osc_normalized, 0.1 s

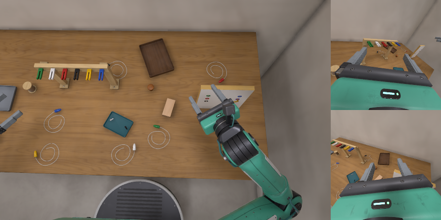R 531 -298 1171, 85 40 -36, 47 -87 16, 67. L 512 374 1088, 77 -63 -11, -60 -77 21, 110. Base. Camera 262 -207 1855, 30 4 -95, 3 -100 -3

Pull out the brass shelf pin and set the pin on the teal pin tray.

[0.001, -0.131, -0.078, 0.012, 0.048, -0.065, -0.10, 0.000, 0.000, 0.000, 0.000, 0.000, 0.000, -1.00, 0.000, 0.000, 0.000]
